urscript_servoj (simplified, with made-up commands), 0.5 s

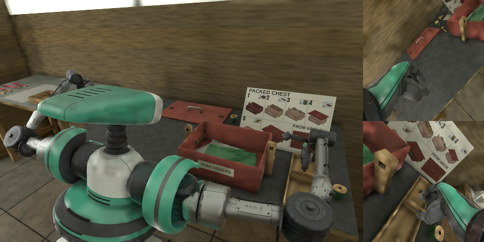R joints 103 85 -82 86 91 -60 -2, 569 -510 895, 0 0 -100, 100 6 0, 28, tips 15 25 124, 24 68 125, 6 68 125, -10 40 66, -22 39 59. L joints 135 100 -80 121 102 -90 10, 401 380 1052, 0 0 -100, -97 26 0, 8, tips 15 -30 124, 15 -63 126, 6 -43 74, -10 -40 66, -22 -39 59. Torso joints 146. Base. Camera -276 -453 1499, 76 46 -47, 49 -87 -6
right: servoj([1.8003, 1.4766, -1.4289, 1.5021, 1.5810, -1.0416, -0.0405])
right: rq_move(181)
right: set_thumb([0.015, 0.025, 0.124])
right: set_index([0.024, 0.068, 0.125])
right: set_middle([0.006, 0.068, 0.125])
right: set_ring([-0.010, 0.040, 0.066])
right: set_little([-0.022, 0.039, 0.059])
left: servoj([2.3529, 1.7448, -1.3879, 2.1154, 1.7733, -1.5738, 0.1696])
left: rq_move(233)
left: set_thumb([0.015, -0.030, 0.124])
left: set_index([0.015, -0.063, 0.126])
left: set_middle([0.006, -0.043, 0.074])
left: set_ring([-0.010, -0.040, 0.066])
left: set_little([-0.022, -0.039, 0.059])
set_torso([0.146])
set_base([0.000, 0.000, 0.0000])

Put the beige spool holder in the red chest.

right: servoj([1.7078, 1.4758, -1.4677, 1.5055, 1.5743, -0.9192, -0.0270])
right: rq_move(202)
right: set_thumb([0.015, 0.029, 0.124])
right: set_index([0.024, 0.064, 0.125])
right: set_middle([0.006, 0.064, 0.125])
right: set_ring([-0.011, 0.041, 0.066])
right: set_little([-0.021, 0.039, 0.059])
left: rq_move(234)
left: set_thumb([0.015, -0.031, 0.124])
left: set_middle([0.006, -0.043, 0.073])
left: set_little([-0.022, -0.040, 0.060])
